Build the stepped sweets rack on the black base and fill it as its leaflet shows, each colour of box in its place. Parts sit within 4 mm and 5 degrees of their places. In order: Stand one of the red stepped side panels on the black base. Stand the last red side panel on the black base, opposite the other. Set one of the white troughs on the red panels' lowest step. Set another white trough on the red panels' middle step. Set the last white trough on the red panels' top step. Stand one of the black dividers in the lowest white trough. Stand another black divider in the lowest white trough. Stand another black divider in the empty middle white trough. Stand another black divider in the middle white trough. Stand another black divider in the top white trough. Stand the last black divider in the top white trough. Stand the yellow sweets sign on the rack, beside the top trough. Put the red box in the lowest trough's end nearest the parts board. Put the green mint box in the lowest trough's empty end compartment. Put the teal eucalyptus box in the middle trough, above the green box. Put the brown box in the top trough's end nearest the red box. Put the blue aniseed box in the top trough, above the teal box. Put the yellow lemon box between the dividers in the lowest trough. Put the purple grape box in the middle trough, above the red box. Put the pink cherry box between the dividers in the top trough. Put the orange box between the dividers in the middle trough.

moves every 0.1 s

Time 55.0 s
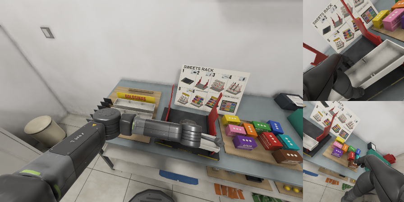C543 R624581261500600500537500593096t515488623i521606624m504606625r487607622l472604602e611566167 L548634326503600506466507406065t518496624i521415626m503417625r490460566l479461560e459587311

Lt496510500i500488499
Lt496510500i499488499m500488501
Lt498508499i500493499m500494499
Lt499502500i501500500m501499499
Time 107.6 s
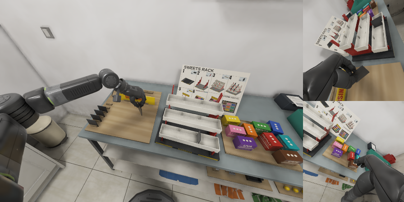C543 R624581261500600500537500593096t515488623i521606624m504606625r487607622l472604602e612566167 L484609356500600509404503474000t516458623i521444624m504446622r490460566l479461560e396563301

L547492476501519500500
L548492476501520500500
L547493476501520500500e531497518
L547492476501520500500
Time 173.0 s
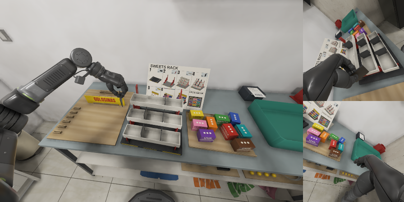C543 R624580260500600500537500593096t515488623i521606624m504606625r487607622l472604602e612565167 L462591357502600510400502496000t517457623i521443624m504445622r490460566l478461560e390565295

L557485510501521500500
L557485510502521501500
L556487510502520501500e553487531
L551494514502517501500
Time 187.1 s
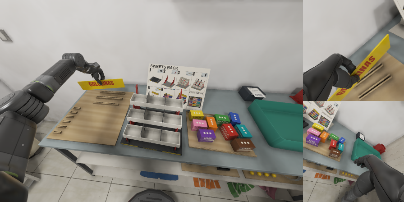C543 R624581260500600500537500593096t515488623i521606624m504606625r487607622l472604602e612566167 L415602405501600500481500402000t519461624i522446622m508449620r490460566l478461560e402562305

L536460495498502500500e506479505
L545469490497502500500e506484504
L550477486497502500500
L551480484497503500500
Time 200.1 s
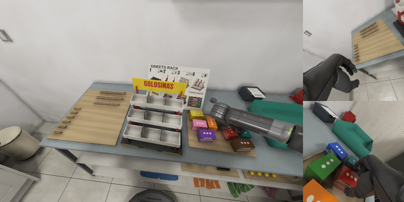C543 R612637338521598501598479505040t515509625i515585626m506543574r490540566l479539559e622571277 L386581279500600500522500402018t513471624i521438625m504438625r490460566l478461560e383569187

R501511501
hold
R500501500
hold
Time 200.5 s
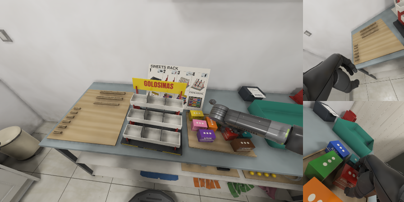C543 R612639338521598501598479505040t515509625i515585626m506543574r490540566l479539559e622573277 L386581279500600500522500402018t513471624i521438625m504438625r490460566l478461560e383569187

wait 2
Rt500504500i500496500
hold
Rt500504500i500496500
Rt500503500i500495500
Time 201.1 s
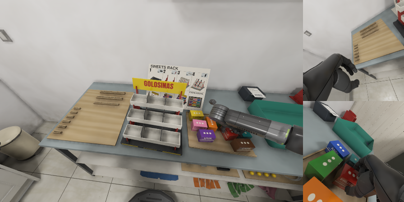C543 R612639338521598501598479505034t515513625i515580626m506543574r490540566l479539559e622573277 L386581279500600500522500402018t513471624i521438625m504438625r490460566l478461560e383569187

Rt500503500i500495500
Rt500503500i500495500
Rt500504500i500495500
Ri500496499r500500499
Rt501512498i501488498m500500497r500500497l500500498
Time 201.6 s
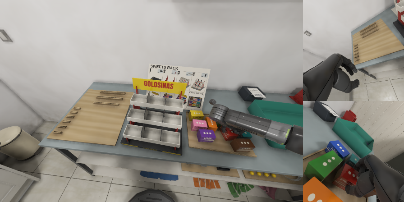C543 R612639338521598501598479505030t515515625i515576626m506543574r490540566l479539559e622573277 L386581279500600500522500402018t513471624i521438625m504438625r490460566l478461560e383569187

Rt501521496i502480495
R500495501t501523495i502478495m500500497r500500497l501500497
R500485501t502524495i503476494m500500497r500500497
R501476501m500500497r500500497l501501497
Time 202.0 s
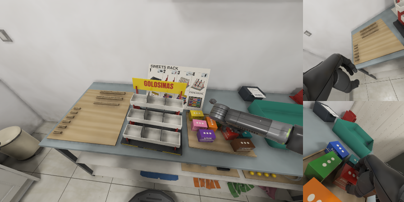C543 R612637338521598501598479505028t515517624i515574625m506543571r490540563l479539556e622572276 L386581279500600500522500402018t513471624i521438625m504438625r490460566l478461560e383569187

R501473501m500500497r500500497
R501479501i502477494m500500497r500500497l500500498
R500489501m500500497l500500498
Rm500500497r500501497l500500498
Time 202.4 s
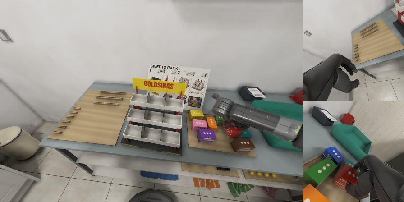C543 R612629338521598501598479505028t515516624i515574625m506543567r490540559l479540553e623569276 L386581279500600500522500402018t513471624i521438625m504438625r490460566l478461560e383569187

hold
Rm500501498l500501499
R500498500
R499488496m500501498r499501499l500501499
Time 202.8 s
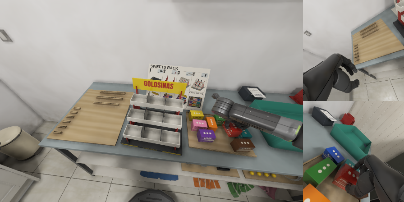C543 R612629338521598501598479505028t515516624i515574625m506544564r490541557l479541552e623569276 L386581279500600500522500402018t513471624i521438625m504438625r490460566l478461560e383569187

R496476492
R486464487500499501500e506481496
R475459485500496500500r500502499l500501500e502467503
R462464488500491500500e496460511
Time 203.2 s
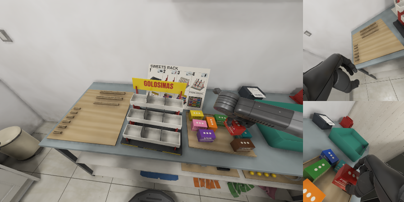C543 R605615333521598503597479509028t515516624i515574625m506545563r490543556l478542551e625562275 L386581279500600500522500402018t513471624i521438625m504438625r490460566l478461560e383569187

R451473492499486500500e487464519
R444482496499483500500e481468524
R441485498499483500500e475465528 L500499501
R442488498499483501500e469463528
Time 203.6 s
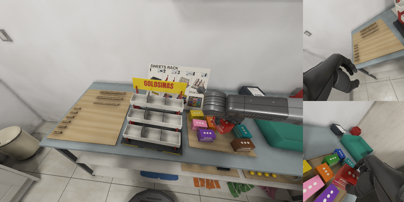C543 R584608330520598507593479530028t515516625i515574625m506545563r490543556l478542551e619548283 L386581279500600500522500402018t513471624i521438625m504438625r490460566l478461560e383569187

R442487498499483501500e464459527 Le500502501
R443488497499483500500e457458526
R443488498499483500500e457461522
R442487498499483501500e453464519
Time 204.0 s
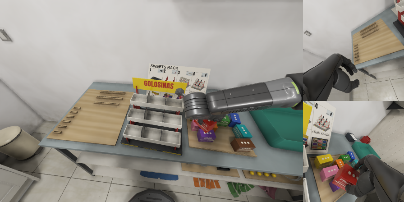C543 R561603329518598511584479551028t515516625i515574625m506545563r490543556l478542551e603532293 L386580279500600500522500402018t513471624i521438625m504438625r490460566l478461560e383569187

R443488498499483501500e456473516
R444488498500483501500e459481514
R444488498500483501500
R443487498499483501500e458485509
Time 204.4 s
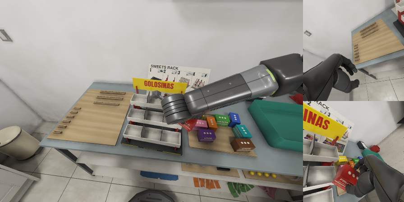C543 R538598328515598514570480569028t515516625i515574625m506545563r490543556l478542551e586524299 L386581279500600500522500402018t513471624i521438625m504438625r490460566l478461560e383569187

R444487498499483500500e455480505
R443487498500483500500e457482503
R444487498500483501500e461490503
R444488498500483501500e464495503
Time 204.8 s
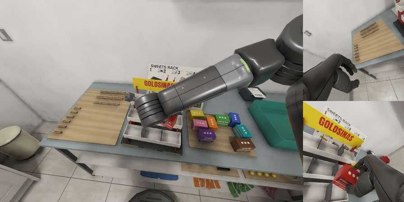C543 R515593326511598516552480583028t515516625i515574625m506545563r490543556l478542551e569518301 L386581279500600500522500402018t513471624i521438625m504438625r490460566l478461560e384569187

R445487499500483501500e465495501
R444488499500482501500e468505504
R444488499500483501500e473520510
R446495500500483501500t501524494e475535515
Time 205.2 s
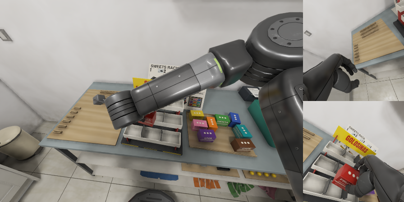C543 R492589325507598518531480593028t515516624i515574625m506545563r490543556l478542551e557520302 L386580279500600500522500402018t513471624i521438625m504438625r490460566l478461560e384569187

R450503502500485501500e475544516
R460516506500489501500e477548514
R473529508e481551512
R486538510500498500500e489552509
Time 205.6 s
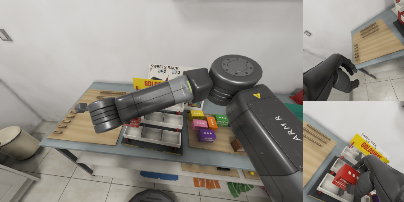C543 R477597327504598519519481596028t515516624i515574625m506545563r490543556l478542551e548538308 L386581279500600500522500402018t513471624i521438625m504438625r490460566l478461560e384569187

R496539510e495550506
R501536510e502546504
R503528508e502538501
R503517505e501523500
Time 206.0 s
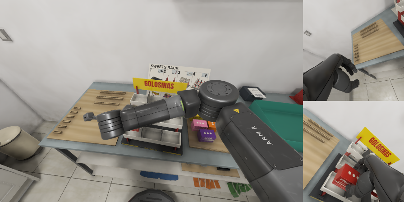C543 R476610330505598519518481596028t515516624i515574625m506545563r490543556l478542551e548556309 L386581279500600500522500402018t513471624i521438625m504438625r490460566l478461560e384569187

R502506502
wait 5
R502499501
hold
hold
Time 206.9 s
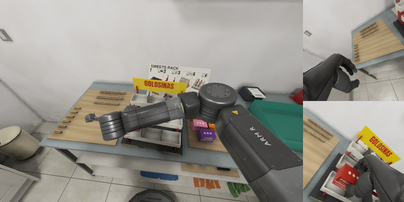C543 R477610330504598519519481596028t515516624i515574625m506545563r490543556l478542551e548558309 L386581279500600500522500402018t513471624i521438625m504438625r490460566l478461560e384569187

hold
R501504501500500501500
R502509501500499501500e500514499
R502516501e501525498
R502521501e501530497
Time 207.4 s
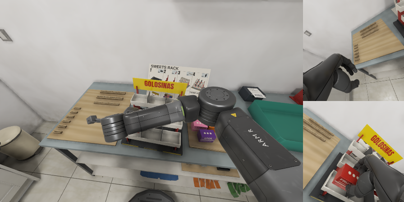C543 R477614330504598519518481596028t515516624i515574625m506545563r490543556l478542551e549563309 L386581279500600500522500402018t513471624i521438625m504438625r490460566l478461560e384569187

R501524502e500531496
R501524502e500531494
R501521502e500530493
R502517501e501527493
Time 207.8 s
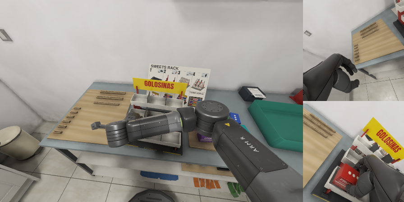C543 R477623331504598519518481596028t515516624i515574625m506545563r490543556l478542551e550575307 L386581279500600500522500402018t513471624i521438625m504438625r490460566l478461560e384569187

R502513501e500521494
R501508501e499515495
R501504501
hold
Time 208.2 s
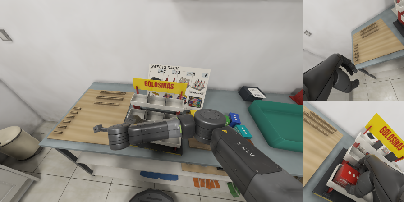C543 R477627331504598519518481596028t515516624i515574625m506545563r490543556l478542551e550581305 L386581279500600500522500402018t513471624i521438625m504438625r490460566l478461560e384569187

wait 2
R501500501t500512498i501488498
Rt499500500i500499500
Rt500499500i500501500
R501498500t500499500i500502500
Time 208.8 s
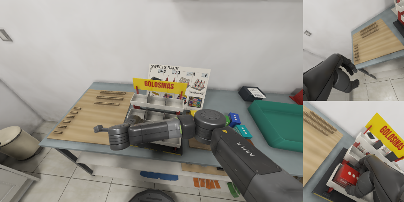C543 R477628331503598519518481596031t514514624i515575625m506545563r490543556l478542551e550582305 L386581279500600500522500402018t513471624i521438625m504438625r490460566l478461560e384569187

R501494500t500499500i500502500
R500489499t500498500i500502500
R500483498t500497500i500505500m500499504r500498503l501498502
R500478497t500498500i500505500m500498507r500497504l500499503
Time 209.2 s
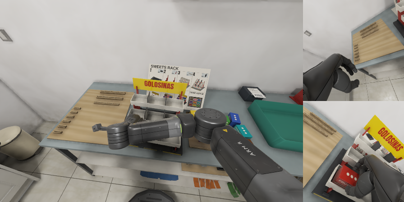C543 R477624331503598519518481596034t514512624i515579625m506544564r490543557l478541551e550580306 L386581279500600500522500402018t513471624i521438625m504438625r490460566l478461560e384569187

R500475495t501500500i500503500m500498507r500498507l501498506
R500476492m500500506l500500504
R498476488i500499500m500501505r500499503l500500502e492488503
R499476484r500500502l500500502e492481504
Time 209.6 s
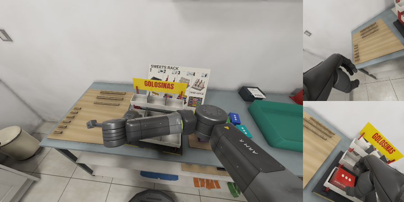C543 R476614327503598519518481596035t515512624i515582625m506543572r490540563l478540557e549576307 L386581279500600500522500402018t513471624i521438625m504438625r490460566l478461560e384569187

R507471477r500500502e497466507
R519468475r500500502e507449509
R536476485l500500501e525446508
R550489499500501500500r500500501e542455504
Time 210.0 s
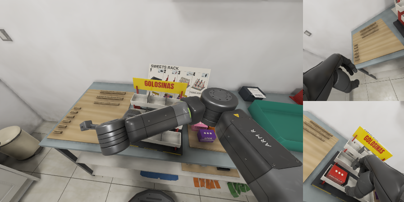C543 R483603319503598520518480596035t515512624i515581625m506544574r490540565l478540558e552560310 L386581279500600500522500402018t513471624i521438625m504438625r490460566l478461560e384569187

R559499509e553459499
R560503512l501499501e555465494
R559504513e559480490
R557504513e559491485
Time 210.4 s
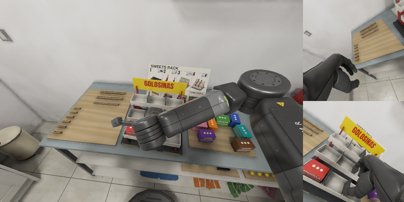C543 R505604323503598520518480596035t515512624i515581625m506544574r490540566l479539560e574547308 L386580279500600500522500402018t513471624i521438625m504438625r490460566l478461560e383569187

R557505512 Le500500501
R558505512
R559507512e558501471
R558503514e558502465 Le500500500
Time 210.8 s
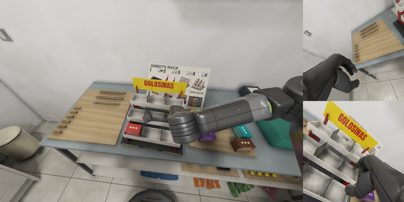C543 R527605328503598520518480596035t515512624i515581625m506544574r490540566l479539560e598546299 L386580278500600500522500402018t513471624i521438625m504438625r490460566l478461560e383569187

R558504513
R558503513501500500500
R558506512
R558505512e541503451
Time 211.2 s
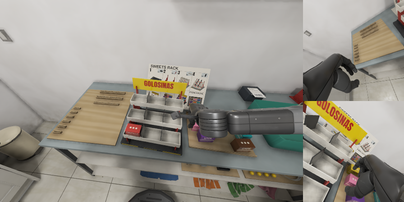C543 R549608333503598520518480596035t515512624i515581625m506544574r490540566l479539560e619549282 L386581279500600500522500402018t513471624i521438625m504438625r490460566l478461560e383569187

R557505513e533501453
R558504513
R558505513500501500500
R558504513
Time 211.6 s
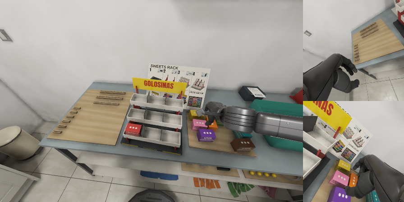C543 R572609338503598520519480596035t515512624i515581625m506544574r490540566l479539560e632550264 L386580279500600500522500402018t513471624i521438625m504438625r490460566l478461560e383569187

R558505513
R558505513e513502464
R556506514
R553509516
